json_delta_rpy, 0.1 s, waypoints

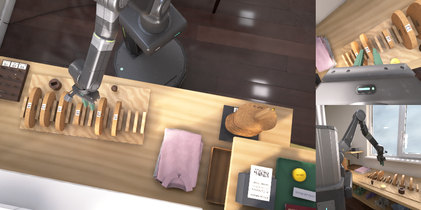R 224 -507 229, 29 -29 -91, -92 -34 -19, 26. Base. Camera 623 -439 1478, -16 14 -98, 62 78 1

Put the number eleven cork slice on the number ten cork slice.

{"arm": {"position": {"x": -34.7, "y": -42.1, "z": -7.0}, "rotation": {"roll": 1.5, "pitch": 3.9, "yaw": 4.3}}, "base": {"forward": -0.1, "left": -0.1, "turn_left": 0.0}}
